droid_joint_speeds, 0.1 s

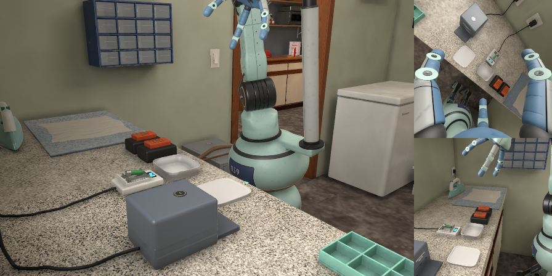R joints -61 -13 94 -37 75 136, 318 265 403, 56 6 -83, 26 -96 10, 142, tips 0 -82 147, 71 41 147, -71 41 147. Torso joints 237. Camera 883 924 399, -56 -77 -30, -81 59 0

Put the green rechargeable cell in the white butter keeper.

[0.36, -0.06, 0.19, 0.31, -0.37, -0.40, 0.13, 0.000, 0.000, 0.000, 0.000, 0.000, 0.000, 0.000, 0.000, 0.000, 0.000]
